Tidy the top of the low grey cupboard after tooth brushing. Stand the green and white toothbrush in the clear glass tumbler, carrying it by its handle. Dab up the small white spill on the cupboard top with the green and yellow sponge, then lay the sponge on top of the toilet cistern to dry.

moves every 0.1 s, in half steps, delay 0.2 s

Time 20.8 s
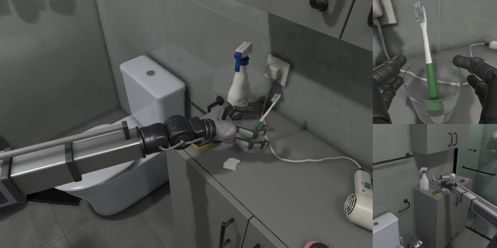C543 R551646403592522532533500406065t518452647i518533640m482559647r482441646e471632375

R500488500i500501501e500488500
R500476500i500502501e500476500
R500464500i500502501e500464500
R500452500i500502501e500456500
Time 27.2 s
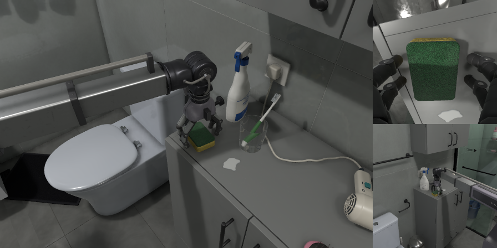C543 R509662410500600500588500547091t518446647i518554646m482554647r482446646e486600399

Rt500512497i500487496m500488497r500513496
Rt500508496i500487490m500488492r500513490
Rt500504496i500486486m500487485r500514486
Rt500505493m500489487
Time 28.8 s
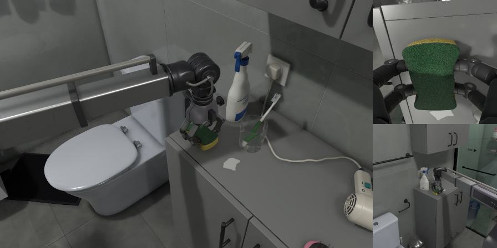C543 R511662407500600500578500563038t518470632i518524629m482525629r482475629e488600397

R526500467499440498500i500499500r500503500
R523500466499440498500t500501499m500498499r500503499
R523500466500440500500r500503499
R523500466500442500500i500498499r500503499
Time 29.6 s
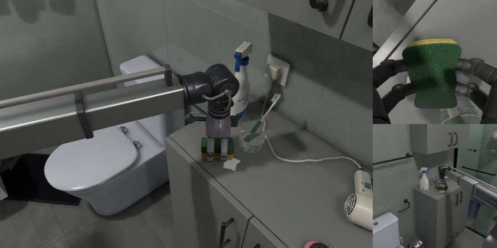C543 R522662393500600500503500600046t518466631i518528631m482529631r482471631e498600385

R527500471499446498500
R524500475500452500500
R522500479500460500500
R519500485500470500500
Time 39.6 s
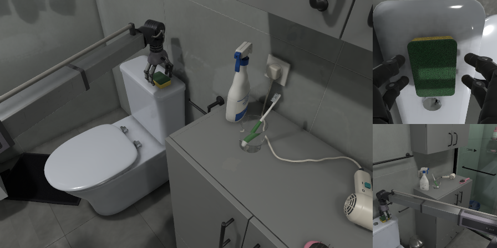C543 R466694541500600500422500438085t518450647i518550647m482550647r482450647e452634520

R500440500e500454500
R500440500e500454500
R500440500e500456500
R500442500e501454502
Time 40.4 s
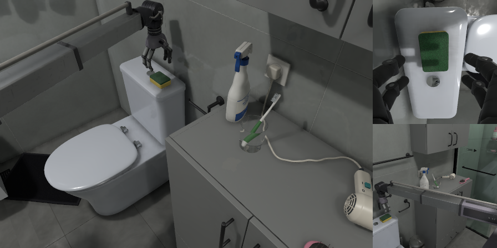C543 R466674541500600500422500438085t518450647i518550647m482550647r482450647e452614520

R500478500
hold
hold
hold
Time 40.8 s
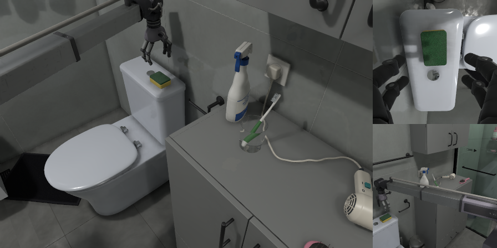C543 R466667540500600500422500438085t518450647i518550647m482550647r482450647e452606520

hold
hold
hold
hold
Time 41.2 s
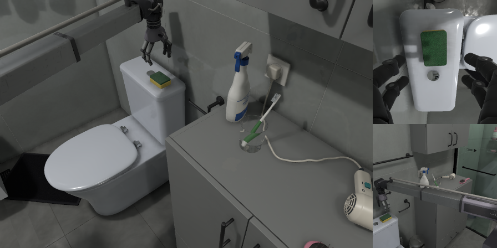C543 R466668541500600500422500438085t518450647i518550647m482550647r482450647e452606520

hold
hold
hold
hold
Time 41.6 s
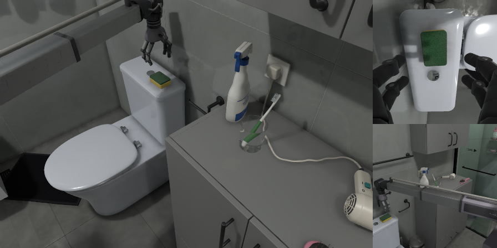C543 R466668541500600500422500438085t518450647i518550647m482550647r482450647e452606520

hold
hold
hold
hold
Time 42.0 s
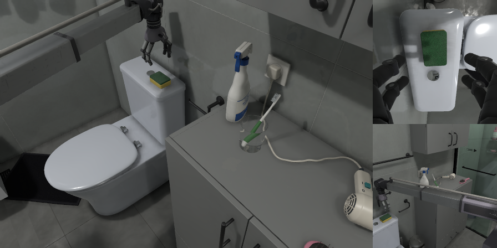C543 R466668541500600500422500438085t518450647i518550647m482550647r482450647e452606520

hold
hold
hold
hold
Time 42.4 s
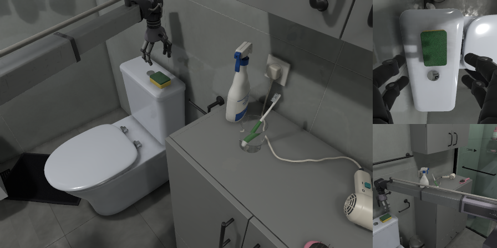C543 R466668541500600500422500438085t518450647i518550647m482550647r482450647e452606520

done
